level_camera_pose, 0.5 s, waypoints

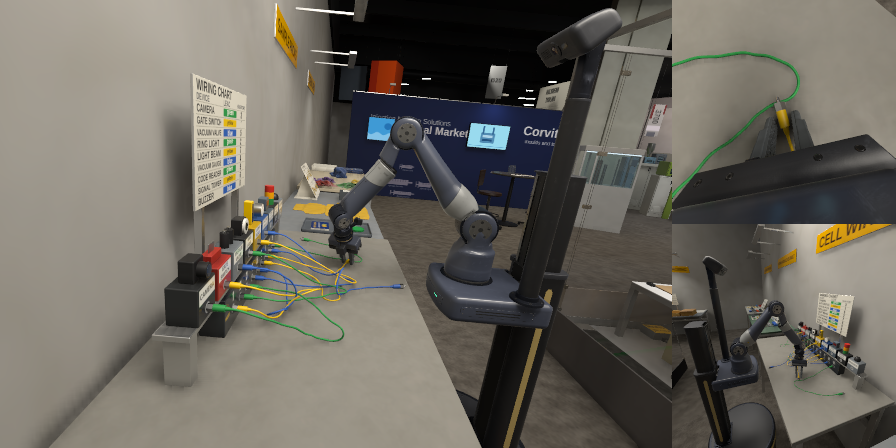R 87 458 1198, 21 87 45, 91 0 -42, 23. Base. Camera 474, 2 26 97, 100 -9 0
R522615550521587545591500458023 B500500500

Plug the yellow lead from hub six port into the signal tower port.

R522615549521587545591500458000
